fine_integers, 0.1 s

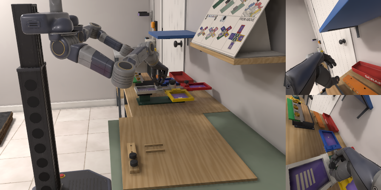R 537 -17 108, 0 1 -100, 76 64 1, 16, tips 11 32 123, 24 62 125, 5 63 125, -10 43 56, -22 42 51. L 562 434 158, 60 28 -75, -28 -80 -52, 33, tips 15 -23 124, 24 -71 125, 7 -71 125, -10 -41 66, -21 -39 60. Base. Camera 228 -1477 517, 14 94 -31, 99 -16 -2
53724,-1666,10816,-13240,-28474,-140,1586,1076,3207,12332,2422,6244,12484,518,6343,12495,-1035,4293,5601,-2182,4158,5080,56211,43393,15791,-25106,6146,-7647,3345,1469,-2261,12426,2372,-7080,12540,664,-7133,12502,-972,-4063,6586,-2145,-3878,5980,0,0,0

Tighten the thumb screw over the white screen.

53858,-1815,10752,-14353,-27944,15,90,2338,5994,11128,2133,5023,12056,510,4852,11821,-1074,4268,5563,-2139,4155,5073,56216,43394,15787,-25104,6147,-7645,3367,1431,-2335,12429,2369,-7025,12548,661,-7139,12498,-975,-4061,6556,-2142,-3876,5971,-4,-20,-3
